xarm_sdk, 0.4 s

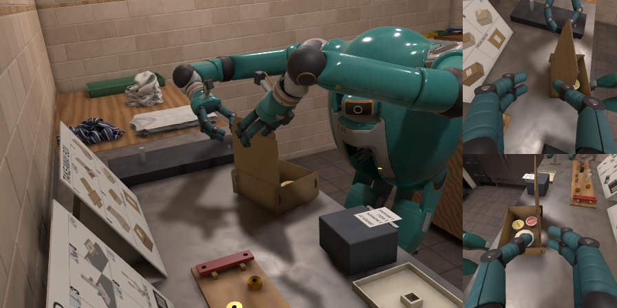R 534 -118 179, 0 83 -56, 100 0 1, 24, tips 0 -21 145, 12 21 147, -12 20 147. L 594 91 232, 0 -70 -71, -100 0 0, 40, tips 0 29 146, 12 -28 146, -12 -28 147. Base. Camera 1151 813 542, -52 -77 -36, -81 59 -10
right.set_servo_cartesian([533.8, -117.9, 179.0, 179.2, -55.8, 90.8])
right.set_gripper_position(163)
right.move_thumb(0.0, -20.9, 145.4)
right.move_index(11.5, 21.1, 146.8)
right.move_middle(-11.5, 19.7, 146.9)
left.set_servo_cartesian([594.5, 91.1, 231.8, -179.9, -44.6, -90.3])
left.set_gripper_position(266)
left.move_thumb(0.0, 28.9, 145.6)
left.move_index(11.5, -27.8, 146.4)
left.move_middle(-11.5, -27.7, 146.7)
base.move(0.0, 0.0, 0.0)

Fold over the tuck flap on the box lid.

right.set_servo_cartesian([533.3, -72.8, 177.8, 179.1, -55.7, 90.8])
right.set_gripper_position(52)
right.move_thumb(0.0, -12.7, 145.4)
right.move_index(11.5, 11.6, 146.9)
right.move_middle(-11.5, 10.6, 146.9)
left.set_servo_cartesian([592.3, 13.2, 232.0, -180.1, -44.6, -89.8])
left.set_gripper_position(269)
left.move_thumb(0.0, 29.2, 145.7)
left.move_index(11.5, -28.1, 146.7)
left.move_middle(-11.5, -27.7, 147.1)
base.move(0.0, 0.2, 0.0)
